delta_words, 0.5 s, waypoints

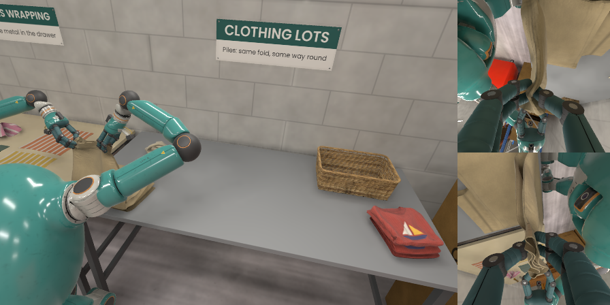R -469 557 920, -53 85 -2, -30 -22 -93, 0, tips 0 -8 147, 12 8 147, -12 8 148. L -612 568 961, 67 65 -36, 30 21 93, 0, tips 0 4 144, 12 -10 147, -12 -11 146. Base. Camera 828, 2 52 85, 100 -4 0

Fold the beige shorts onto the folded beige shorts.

R right 4 down 36 away 48 tipnear 9 ccw 1 tipleft 4t500529482i500477488m500477487 L right 1 down 37 away 43 tipnear 10 ccw 2 tipleft 1t500477486i500522489m500520491 B500500500
